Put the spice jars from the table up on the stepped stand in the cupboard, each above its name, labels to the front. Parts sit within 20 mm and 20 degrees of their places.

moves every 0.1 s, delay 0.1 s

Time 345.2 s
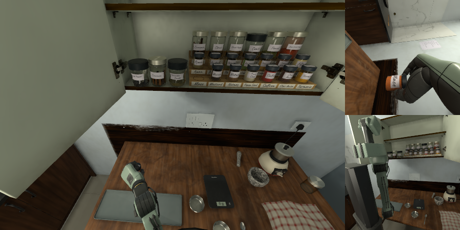C538 R450670348507563577411468534027t520525649i519588650m508554576r487551568e514670226 E524538

R527457519501497501500
R529458517501497501500
R530458516501497501500t500517497i502485497
R531458514501496501500t500516497
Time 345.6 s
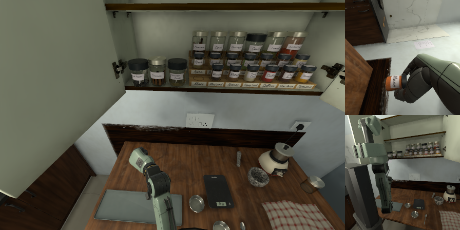C538 R461651357502562579410467529027t520524649i519587650m508554576r487551568e506671238 E524538

R532457513501496501500
R531457512500497500500
R530457511500498500500
R530456509500498500500
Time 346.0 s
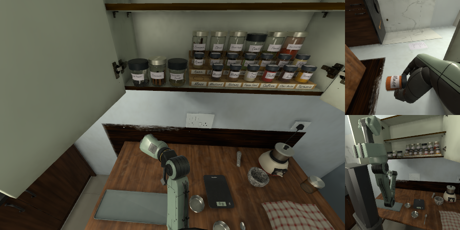C538 R474632363496561579409465522027t520524649i519587650m508554576r487551568e506670258 E524538

R529455507
R528454506499500500500
R527454505
R526453503500500500500
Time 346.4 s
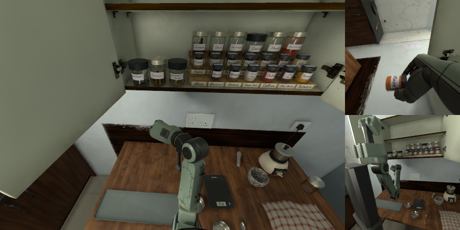C538 R487612366494560580408465520027t520524649i519587650m508554576r487551568e513662282 E524538

R525453502
R525453502
R525452502
R525452502
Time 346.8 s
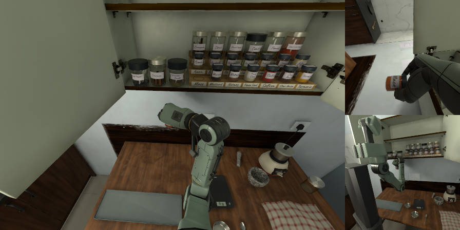C538 R498591367494560580408465520027t520524649i519587650m508554576r487551568e527648302 E524538

R525452502
R525452503500501500500
R524454504
R522457505
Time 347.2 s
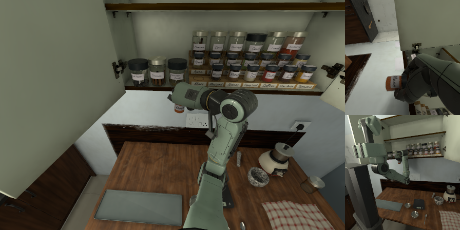C538 R510570368495561579408465520027t520524649i519587650m508554576r487551568e542628316 E524538

R520461506
R516469507
R512478507
R506489504
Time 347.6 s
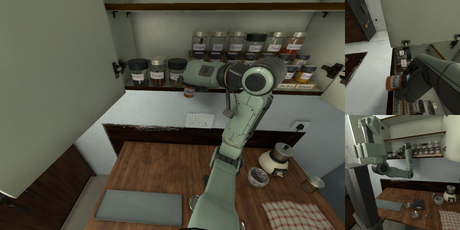C538 R518553370495561579408465520027t520524649i519587650m508554576r487551568e551611322 E524538

R501497501500501500500
hold
hold
R505491505
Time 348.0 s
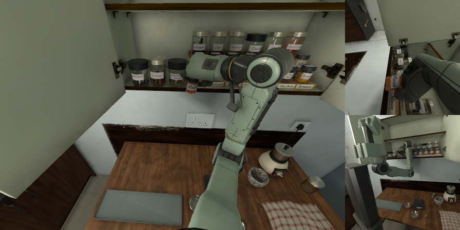C538 R520551371495561579409465521027t520524649i519587650m508554576r487551568e553608323 E524538

R512481511
R516475518
R517474523
R515480526
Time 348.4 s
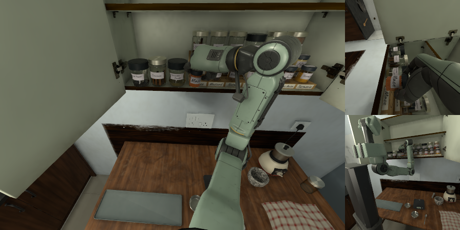C538 R524544376495561579409466521027t520524649i519587650m508554576r487551568e555601324 E524538

R512487528501501500500
R508496527
R505504525501501500500
R503512521
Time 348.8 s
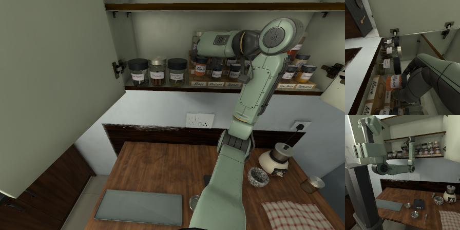C538 R530538388495561579409465521027t520524649i519587650m508554576r487551568e555594327 E524538

R502516516
R501517509
R500514503
R500508500
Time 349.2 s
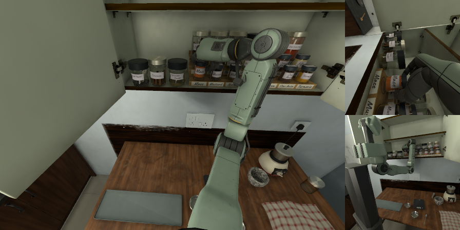C538 R531544395496561579409465522027t520524649i519587650m508554576r487551568e553599326 E524538

hold
hold
Rt500508499i501492499
Rt501500500i500499500
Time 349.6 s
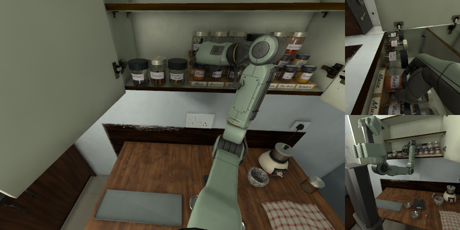C538 R531546395496560580409465522027t519524649i519587650m508554576r487551568e552601326 E524538

Rt500499500i500501500
hold
Rt500499500i500501500
hold
Rt500495500i500504500m500500501r500500501
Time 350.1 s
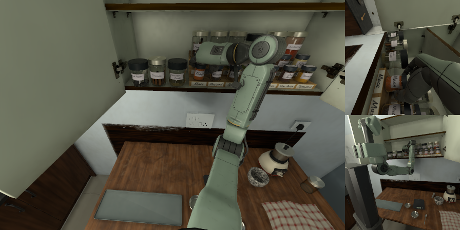C538 R531546395496561579409465522030t519522649i519590650m508554576r487551568e552601326 E524538

Rt500493500i500509500m500499506r500498506
Ri500507500m500500507r500499506
Ri500503500m500500507r500499506
Rm500500507r500499506
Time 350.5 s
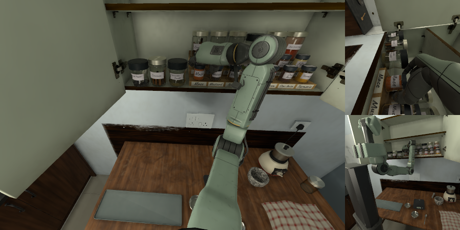C538 R531546395496561579409465522040t519516649i519598650m508553582r487550573e552601326 E524538

Rm500499506r500499505
R500498498r500499504
R500494493m500500502
R500490488
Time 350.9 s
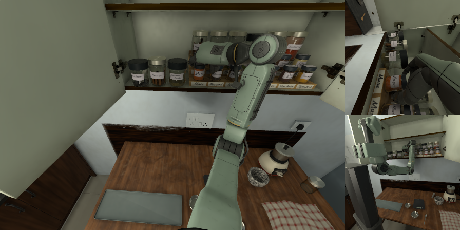C538 R531545395496561579409465522041t519515649i519597650m508552589r487549579e552601326 E524538

R501489484
R501492481
R501498478
R500505477500499500500
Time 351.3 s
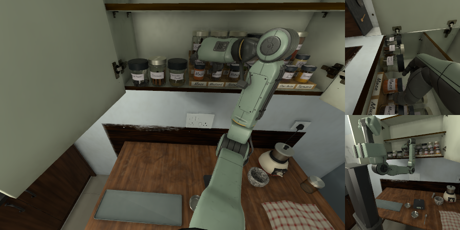C538 R531542387496560580409465522041t519515649i519597650m508553589r487548579e555598325 E524538

R500513478
R499523480
R498534481
R498542482
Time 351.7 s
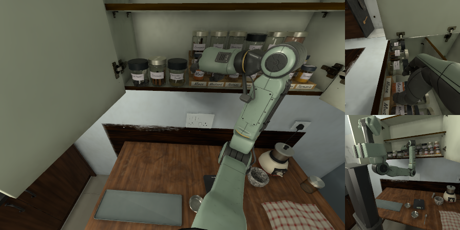C538 R531549378496560580409465521041t519515649i519597650m508553589r487548579e558605321 E524538

R499546485
R498549488
R498550490
R498549492
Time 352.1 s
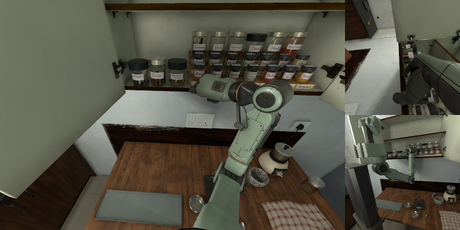C538 R530570371496560580409465521041t519515649i519597650m508553589r487548579e555624311 E524538

R498550493
R499551494
R499550494
R499548495
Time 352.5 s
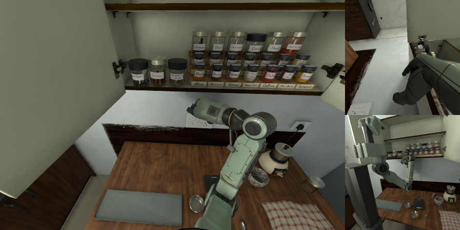C538 R530592368495560580409465521041t519515649i519597650m508553589r487548579e547644298 E524538

R499544495
R498538496499501500500
R499532497
R499521498
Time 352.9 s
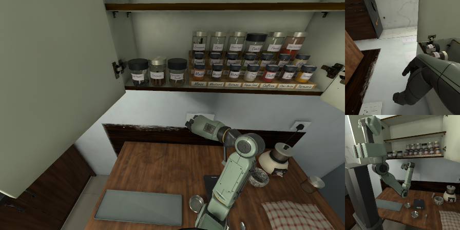C538 R529611366496560580409465522041t519515649i519597650m508553589r487548579e537656284 E524538

R500509499
hold
hold
hold
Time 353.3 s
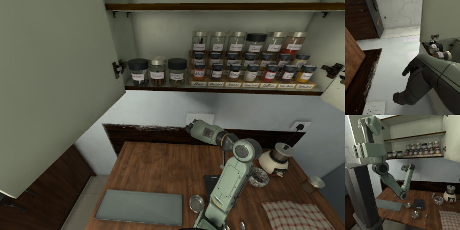C538 R529615366496561579409465522041t519515649i519597650m508553589r487548579e534659279 E524538

hold
hold
hold
hold
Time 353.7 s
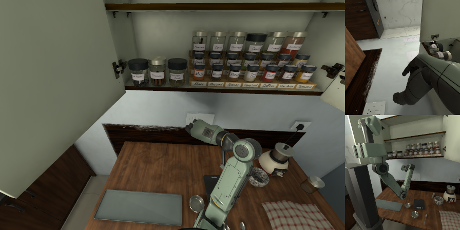C538 R529615366496561579409465522041t519515649i519597650m508553589r487548579e534659280 E524538

hold
hold
hold
